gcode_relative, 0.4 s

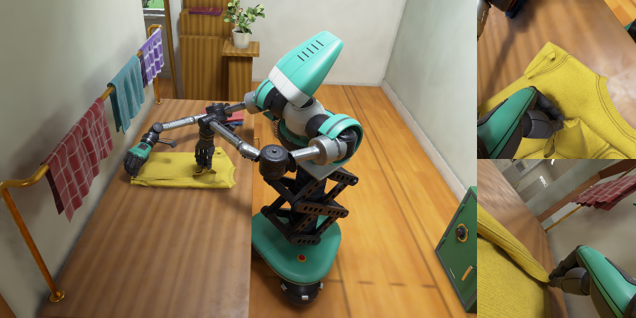R 757 -252 834, 56 21 -80, 51 68 53, 0, tips 13 44 125, 21 51 126, 4 47 125, -12 47 122, -28 49 109. L 467 -137 840, 24 42 -88, 29 83 48, 0, tips 14 -42 125, 21 -52 126, 3 -51 126, -13 -47 121, -28 -49 109. Base. Camera 994 914 1737, -44 -68 -59, -85 53 2

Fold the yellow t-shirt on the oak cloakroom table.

T1 G91 G1 X-3.2 Y-10.5 Z-1.8 A1.4 B-0.7 C0.0 S0.0
T2 G91 G1 X-4.7 Y-4.9 Z-3.1 A0.6 B-0.3 C0.0 S0.2
